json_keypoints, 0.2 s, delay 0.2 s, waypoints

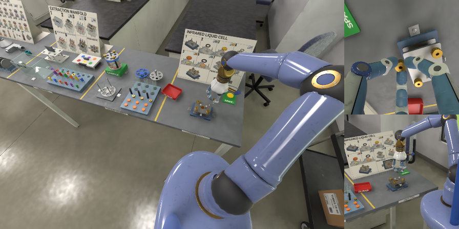R 523 20 94, -1 1 -100, -56 83 1, 13, tips 0 -15 147, 11 6 146, -13 8 146. Base. Camera 8 163 702, 52 10 -85, 18 -98 0
{"arm": {"points": [524.2, 18.9, 213.6, 532.1, 6.6, 93.4, 513.9, 33.6, 93.8], "thumb": [0.0, -15.0, 146.5], "index": [11.5, 6.3, 146.5], "middle": [-12.7, 7.7, 146.2]}, "base": [0.0, 0.0, 0.000]}

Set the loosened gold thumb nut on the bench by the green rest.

{"arm": {"points": [542.1, 1.9, 213.6, 538.7, -6.8, 93.5, 544.1, 13.1, 93.7], "thumb": [0.0, -3.2, 140.9], "index": [-0.5, -0.5, 139.3], "middle": [-0.4, -0.4, 139.2]}, "base": [-0.4, -0.1, 0.000]}
